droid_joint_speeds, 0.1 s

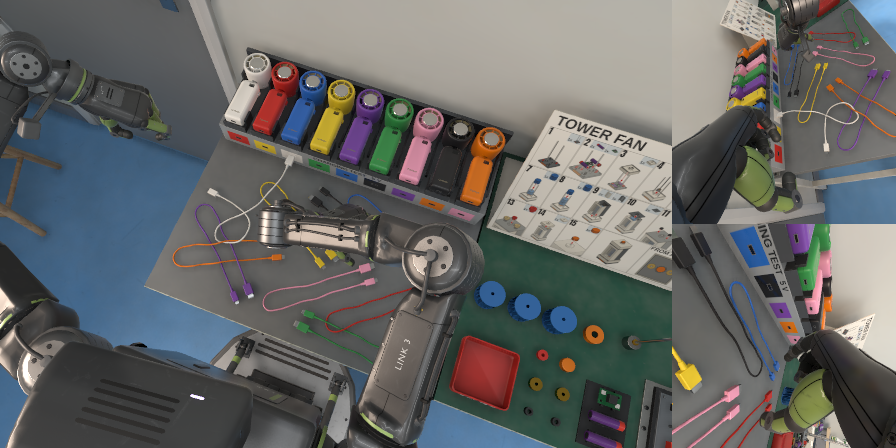R joints 108 4 -117 106 78 -108 98, 416 -105 90, -18 -63 -76, 96 -28 0, 50, tips 15 2 124, 15 91 125, 6 44 75, -10 40 66, -22 39 60. L joints 85 72 -61 92 119 -90 -48, 432 340 220, 1 -1 -100, -28 96 -1, 26, tips 16 -18 107, 16 -76 108, 6 -43 74, -10 -40 66, -22 -39 60. Torso joints 336. Base. Camera 167 -133 951, 30 10 -95, 35 -94 1

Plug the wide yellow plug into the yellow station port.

[-0.54, -0.68, -0.05, -1.30, 0.24, -0.41, -0.03, 0.48, 0.000, 0.000, 0.000, 0.000, 0.000, 0.000, 0.000, 0.000, 0.000, 0.000, 0.000, 0.000, 0.000, 0.000, 0.000, 0.00, 0.01, 0.00, 0.02, 0.00, 0.01, 0.01, 0.73, 0.000, 0.000, 0.000, 0.000, 0.000, 0.000, 0.000, 0.000, 0.000, 0.000, 0.000, 0.000, 0.000, 0.000, 0.000, 0.003, 0.000, 0.000, 0.00]
